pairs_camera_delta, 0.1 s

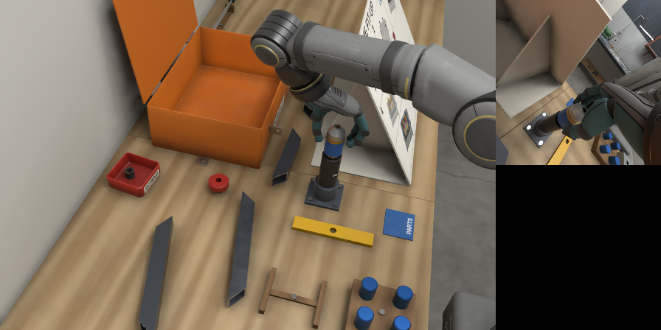R 145 -46 891, -3 70 72, 99 10 -6, 39, tips 12 14 104, 20 66 105, 6 65 105. Base. Camera 1608, 3 -70 -71

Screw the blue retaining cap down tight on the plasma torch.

position x=+0 y=+0 z=+0 rotation rx=+0.2 ry=-4.2 rz=-4.3 grip=-1 thumb thumb_x=+0 thumb_y=+0 thumb_z=+0 index index_x=+0 index_y=-1 index_z=+0 middle middle_x=+0 middle_y=+0 middle_z=+1 | base forward=+0 left=+0 turn_left=+0.0
